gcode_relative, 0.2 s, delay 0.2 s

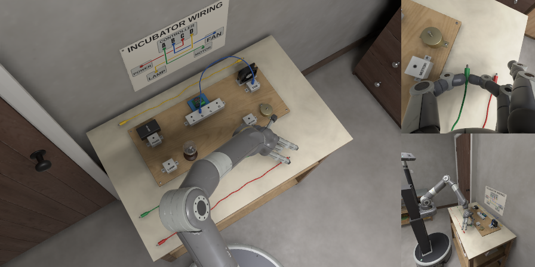R 461 -460 60, 0 -53 -85, -98 -18 11, 4, tips 0 -17 158, 30 95 176, 0 10 161, -30 103 173. Base. Camera 225 46 1453, 28 -20 -94, -60 -80 0

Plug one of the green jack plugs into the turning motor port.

G91 G1 X6.7 Y-0.3 Z10.3 A4.6 B1.2 C6.7 S0.0
M100 (thumb) 0.0 1.5 -1.5
M100 (middle) 0.0 -3.0 -3.1
